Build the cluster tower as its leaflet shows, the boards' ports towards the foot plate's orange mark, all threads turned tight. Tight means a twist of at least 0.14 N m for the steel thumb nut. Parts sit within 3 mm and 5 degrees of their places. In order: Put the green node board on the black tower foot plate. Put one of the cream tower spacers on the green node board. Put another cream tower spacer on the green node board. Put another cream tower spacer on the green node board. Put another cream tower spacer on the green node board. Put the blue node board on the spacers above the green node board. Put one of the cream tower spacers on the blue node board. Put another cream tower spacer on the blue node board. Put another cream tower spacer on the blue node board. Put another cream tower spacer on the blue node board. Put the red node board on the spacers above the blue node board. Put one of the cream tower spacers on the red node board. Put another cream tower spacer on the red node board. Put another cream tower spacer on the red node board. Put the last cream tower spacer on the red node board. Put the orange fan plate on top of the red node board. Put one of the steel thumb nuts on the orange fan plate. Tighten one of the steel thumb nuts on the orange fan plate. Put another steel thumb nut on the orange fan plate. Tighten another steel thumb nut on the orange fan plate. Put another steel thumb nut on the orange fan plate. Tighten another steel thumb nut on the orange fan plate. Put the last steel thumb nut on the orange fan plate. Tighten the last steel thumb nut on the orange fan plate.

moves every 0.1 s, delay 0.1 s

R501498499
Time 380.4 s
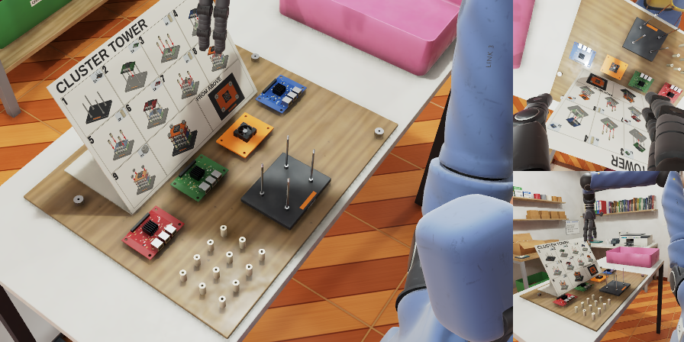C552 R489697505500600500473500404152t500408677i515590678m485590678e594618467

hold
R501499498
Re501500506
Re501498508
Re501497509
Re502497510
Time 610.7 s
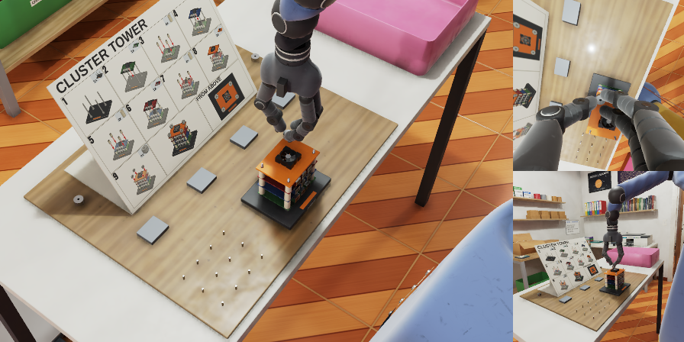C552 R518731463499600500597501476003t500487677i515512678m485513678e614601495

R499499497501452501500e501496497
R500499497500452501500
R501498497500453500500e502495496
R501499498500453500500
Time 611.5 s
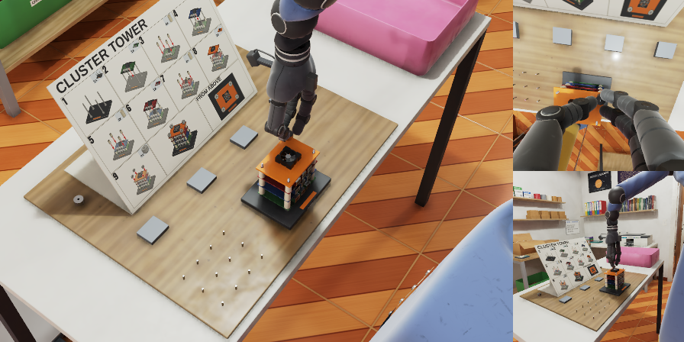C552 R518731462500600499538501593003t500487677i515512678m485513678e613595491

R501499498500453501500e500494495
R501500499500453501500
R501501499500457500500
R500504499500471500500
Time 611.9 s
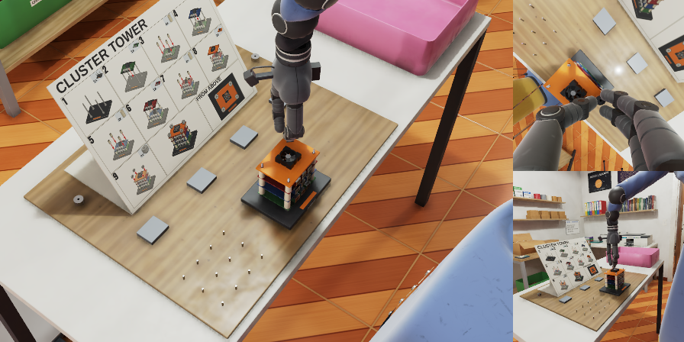C552 R519732462501600498466502594003t500487677i515512678m485513678e612593489

R500505499500487500500
R500503499501496500500
R500501498
hold
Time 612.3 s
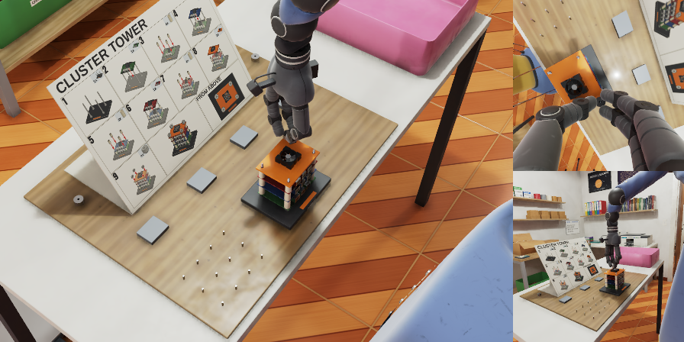C552 R519732462501600499459501591003t500486677i515512678m485512678e611593488

hold
R500501499500512500500i500500499e502503503
R500501499500525500500
R499501498499536500500e503508507
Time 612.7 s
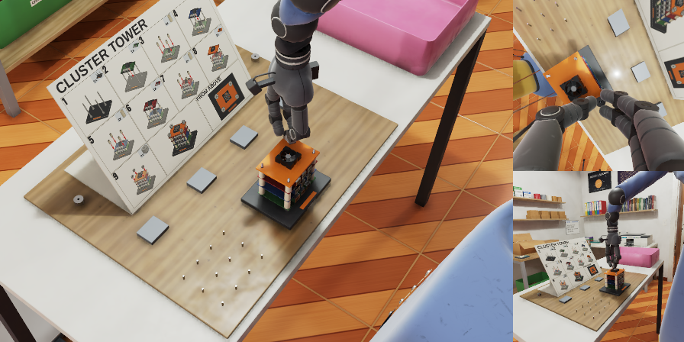C552 R519733462500600499475501597004t500486677i515512678m485513678e611593489

R498501498499544500500i500501500
R498500499500548500500
R498500499500549500500t500500499e502511507
R499501499500549500500
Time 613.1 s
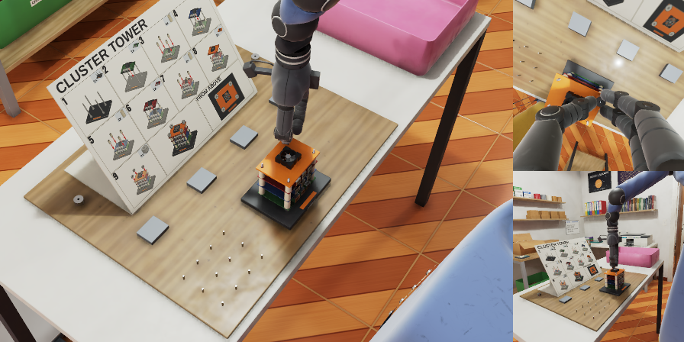C552 R518733462499600499541502591005t500486677i515513678m485513678e612597492

R499500499500549500500e502510506
R499500500500549500500
R499500500500549499500m500499500e501509506
R499500500500549499500
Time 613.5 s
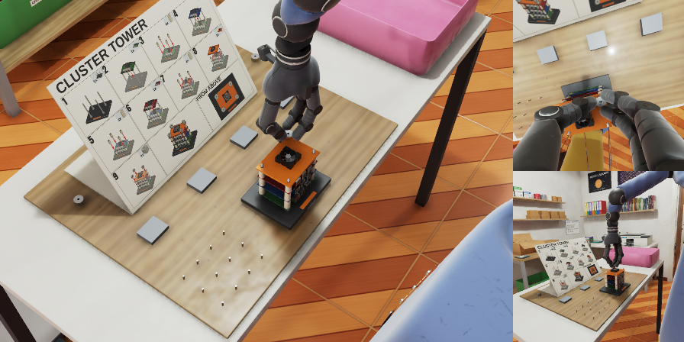C552 R518733462499600499590502543005t500485676i515513678m485513678e613600494

R499500500500549500500i500501501m500498500e501509506
R500500500500549500500t500500501
R500500500500549500500i500500501e501508505
R500500500500549500500t500501501
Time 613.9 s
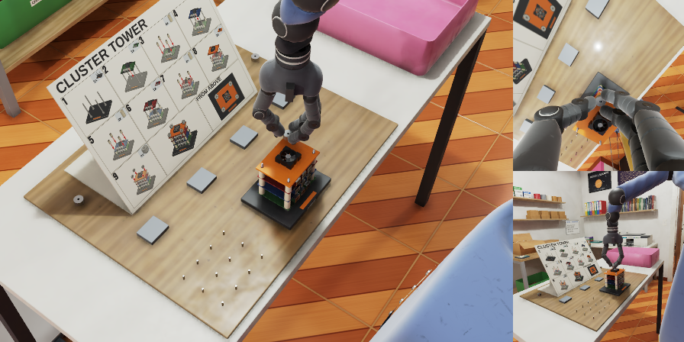C552 R518733463498600500596502473005t500485677i515513678m485513679e613602496

R500500500500549499500
R501500500500549499500m500497499e499508505
R501500500500549500500
R501500499500549500500e501507504
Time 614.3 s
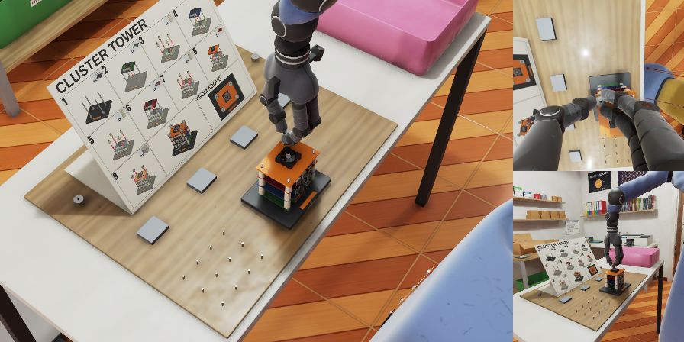C552 R518733463499600501555501417005t500485677i515513679m485513678e614605497

R501501499500549499500t500501499
R501501499500549499500t500502499
R501501499500549500500e501508505
R502500498500549500500
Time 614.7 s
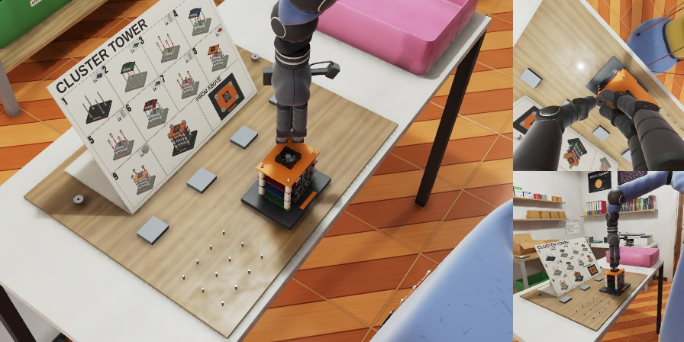C552 R519733464500600501479501402005t500486677i515513679m485512678e613608499

R502500497500549499500i500499499
R501500498500548499500e500508504
R501500498500548500500
R501500497500549500500t500502499e502509505
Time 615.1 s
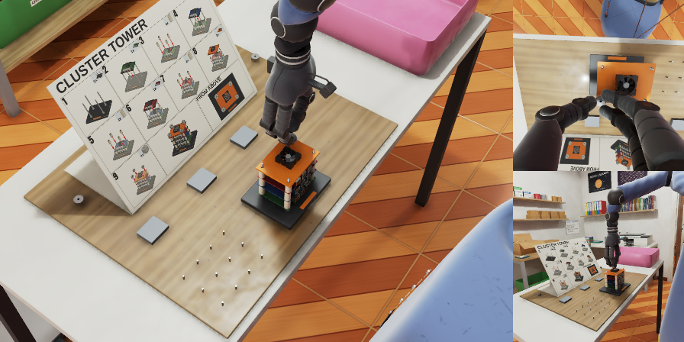C552 R519733463501600501426501433004t500486677i515513678m485512678e613610500

R501500497500549500500
R500500497500549499500i500499500m500499499e501509505
R500499497500541499500
R500497497500527500500
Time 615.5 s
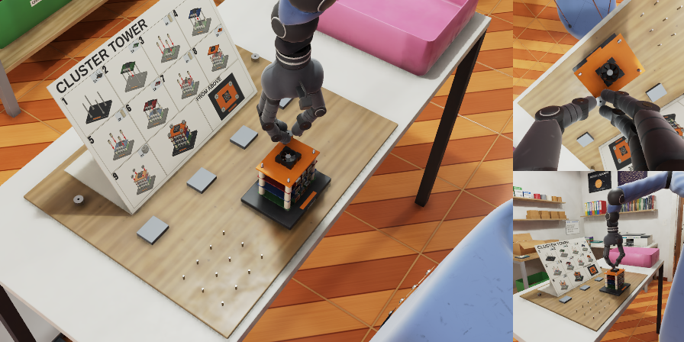C552 R520733463502600500400502493004t500486677i515513678m485512678e613613502

R500495498500506500500
R500494499500482500500t500503499i500499500e503495498
R499495500500464500500t500501500m500500501e502492496
R499497499500456500500t500499500i500501500m500501500e502494498
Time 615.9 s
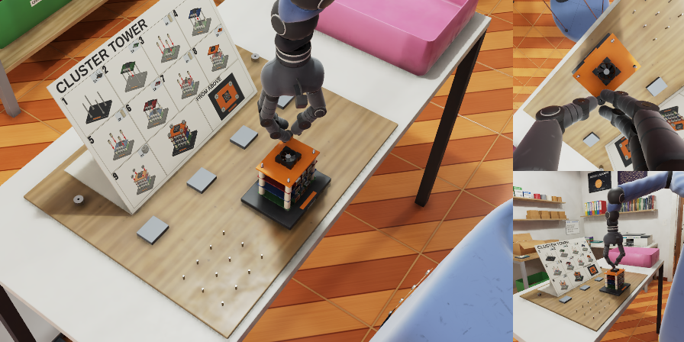C552 R520731463502600500403502475001t500488676i515512678m485511678e614611501

R499498499500453500500t500498501i500501500m500501501
R499499500500452500500m500501500e501495498
R499499500500452500500
R499498499501453501500e502495497
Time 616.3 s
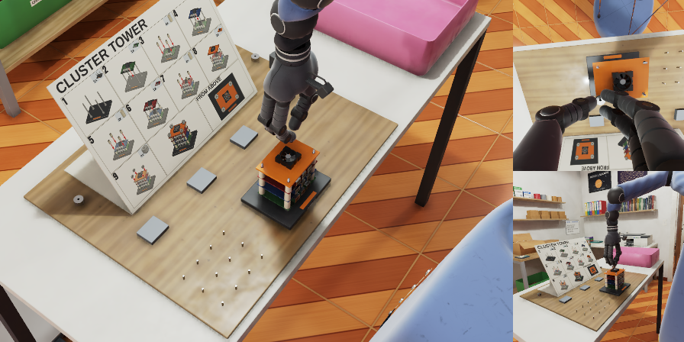C552 R519731463501600501443501418004t500486677i515513678m485513678e614608499

R499499499501453501500
R498499499500452500500e501495497
R498499499500452500500
R498498498500452500500e502495497
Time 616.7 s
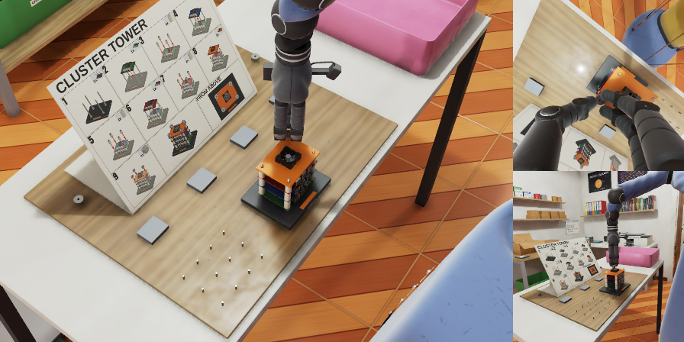C552 R518731463500600501510501401004t500486677i515513678m485513678e614606498

R499499498500452500500
R499499498501453501500e502496498
R499499498501453501500
R499498498500452500500e502495498
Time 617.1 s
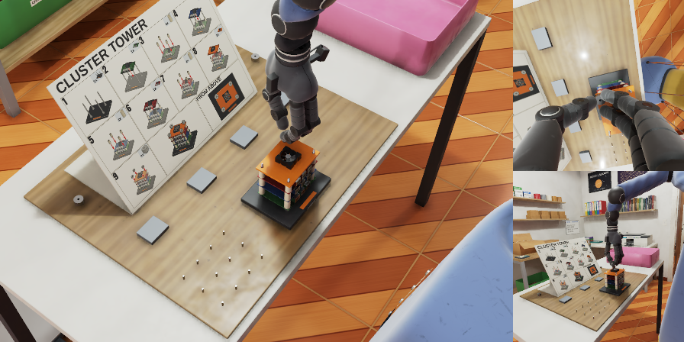C552 R518731463499600501572502431004t500486677i515513678m485513678e614603496

R499499498500452500500
R499499497500453500500e502496498
R500499497500453501500
R500498497500452501500e502495496
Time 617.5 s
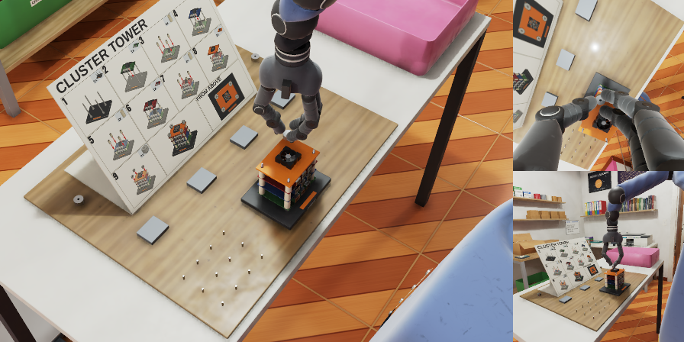C552 R518731463499600500600501495004t500486677i515513678m485513678e614601495

R500498498500452500500
R500498497501452500500
R500499497500452500500e500495497
R500499498500452500500
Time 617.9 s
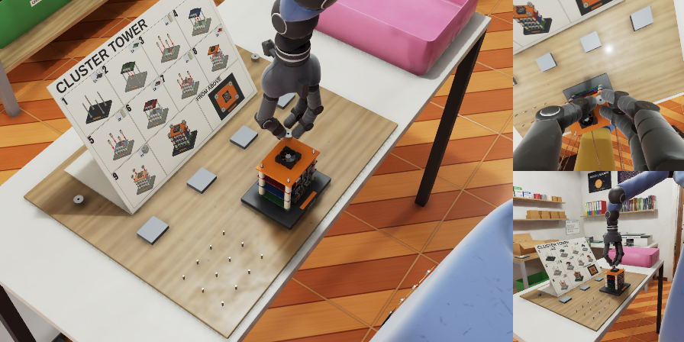C552 R518731462499600499573501569004t500486677i515513678m485513678e613598493

R500499498500453501500e500494496
R501499498500453501500
R502499498500452500500
R501499498500452500500e498494495
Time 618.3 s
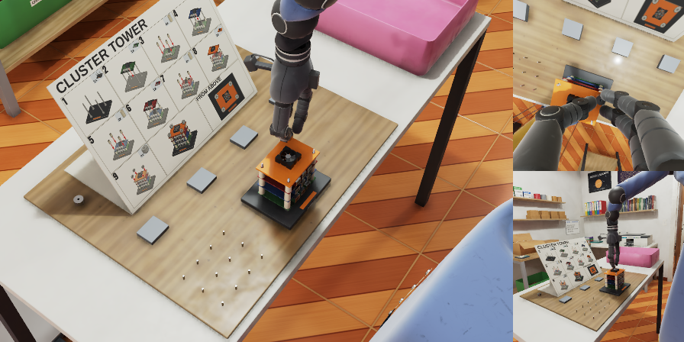C552 R519731462500600498519502598004t500486677i515513678m485513678e613595491

R501500499500453500500
R501501499501459500500
R500504499500473500500e497499499
R500505499500488500500
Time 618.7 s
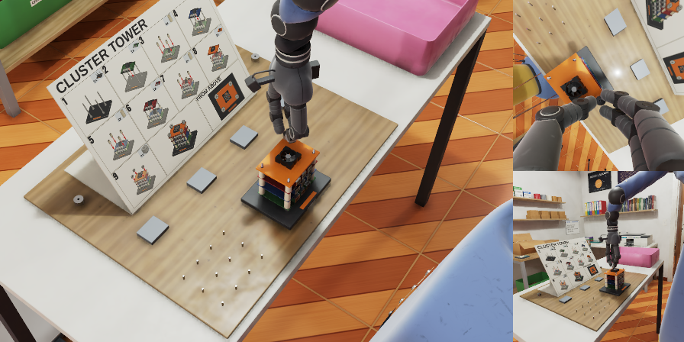C552 R519732462501600499463502593004t500486677i515513678m485513678e611592488

hold
hold
R500501498500500500500
hold
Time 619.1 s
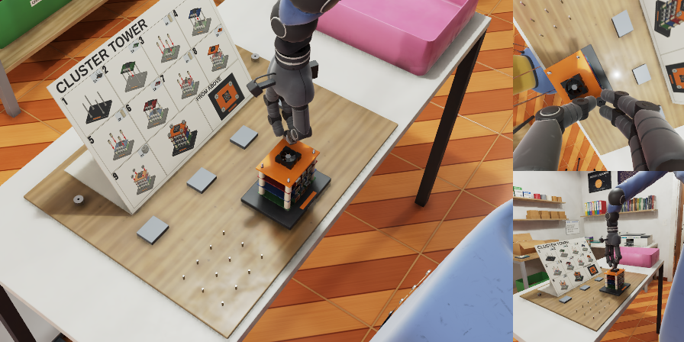C552 R519733462501600499460501591004t500486677i515513678m485512678e611592488

Rm500500501
R500500499500504500500i500499500
R500500499500514500500
R499501498500526500500t500501499
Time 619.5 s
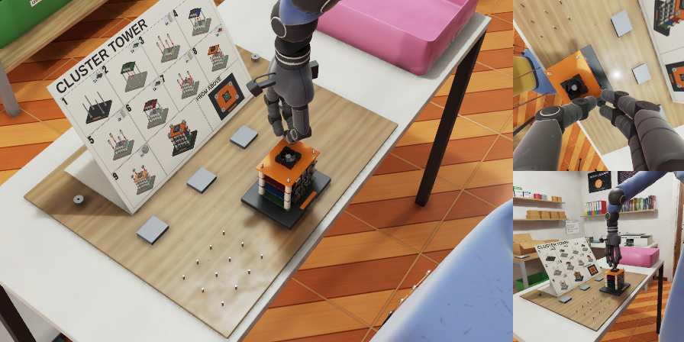C552 R519733462501600499467501594005t500485677i515512678m485513678e611593489

R499501498500538500500e502509507
R499501498500545500500
R498501498500548500500t500501500e503510507
R498501499500549500500
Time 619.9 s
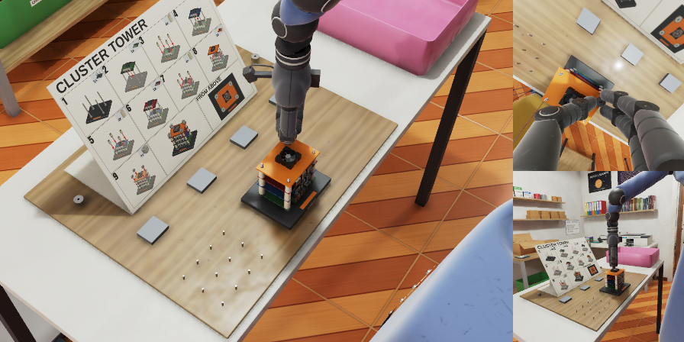C552 R518733462499600499535501593005t500486676i515512678m485514679e612596491

R499500499500549500500m500499499
R499501499500549500500e502510508
R499501500500549500500m500498499
R499500500500549500500i500501501e501509506
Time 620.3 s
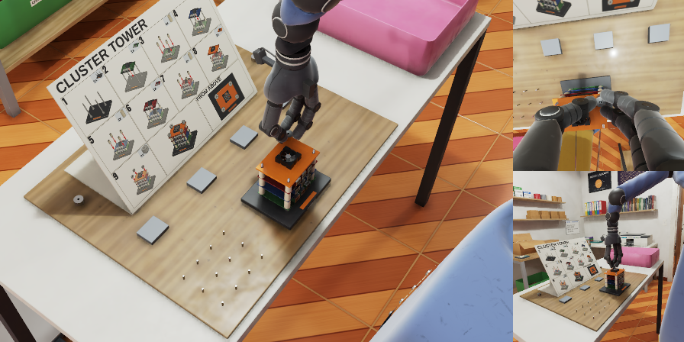C552 R518733462499600500583501555005t500486677i515512678m485514678e613599494

R499501500499549500500
R499500500500549500500t500502500e501509506
R500500500500549499500m500497500
R500501499500549499500e500508505
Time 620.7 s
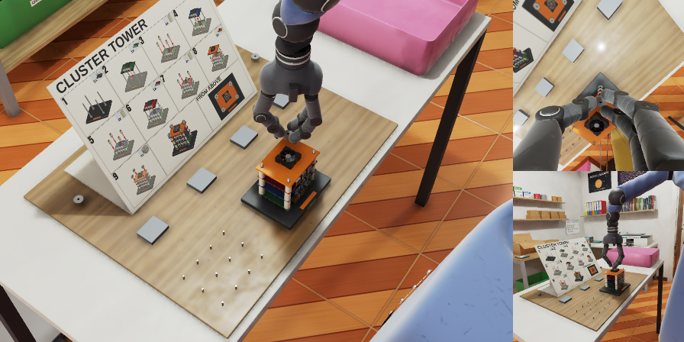C552 R518733463499600500598501479005t500486677i515513679m485514679e613602496

R500501500500549500500m500497499
R501500500500549500500m500497499e501508505
R501501500500549500500
R501501499500549500500m500497499e500508505
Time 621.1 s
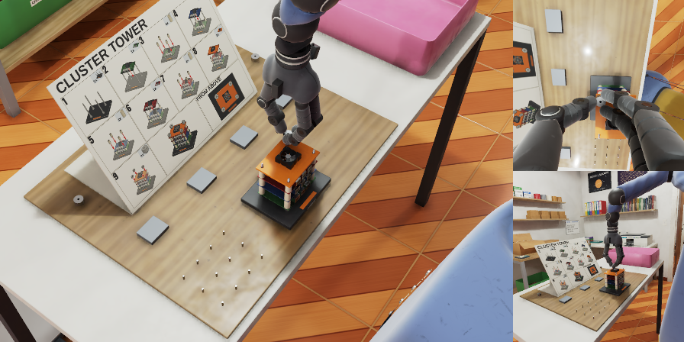C552 R518733463499600501567502426005t500486677i515513679m485513678e613605497

R501501499500549499500
R501501499500549499500i500499499e500508505
R501501499500549500500
R501500499500549500500t500501499e502509505
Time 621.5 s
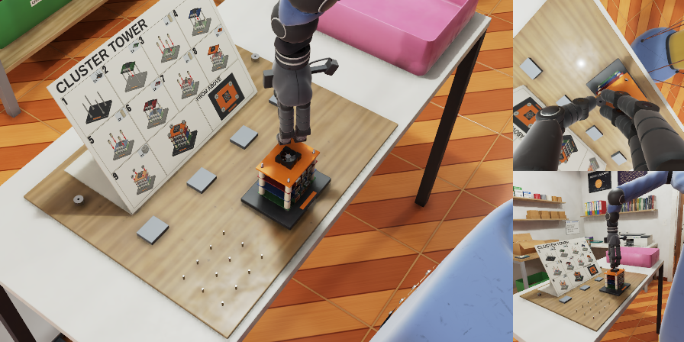C552 R519733463500600502493502400005t500486677i515513678m485513678e613607499

R501501498500548500500
R501501498500548499500m500496498e500508505
R501500498500549499500t500502499
R501500498500549500500e501509505
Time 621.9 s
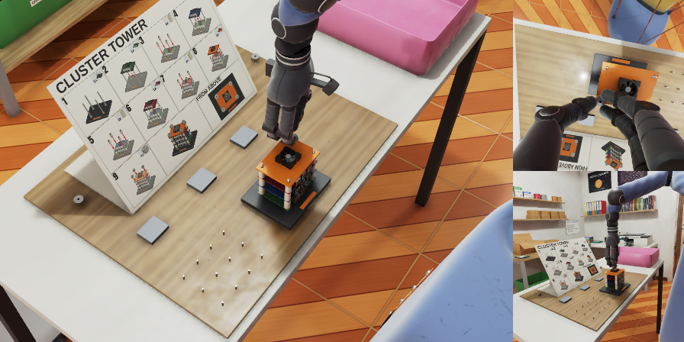C552 R519733463501600501436502423005t500486676i515513678m485512678e613610500

R501500498500549500500
R501500497500549500500m500497499e502509505
R500500497500549500500
R500498497500539500500
